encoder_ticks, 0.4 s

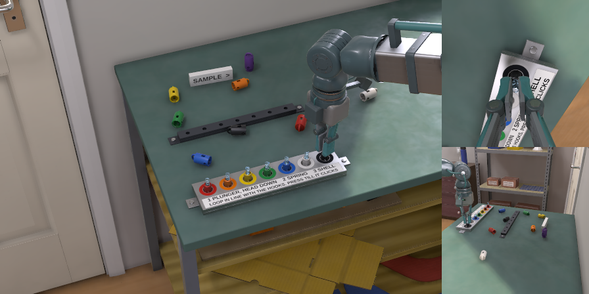R joints 41 76 43 43 0 -76 109, 454 -346 49, 0 0 -100, -51 86 -1, 7. Torso joints 695. Base. Camera 742 738 1059, -5 -74 -67, -99 11 -5
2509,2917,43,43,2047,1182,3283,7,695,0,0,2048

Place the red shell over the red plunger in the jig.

2509,2917,43,43,2047,1182,3283,29,695,0,0,2048
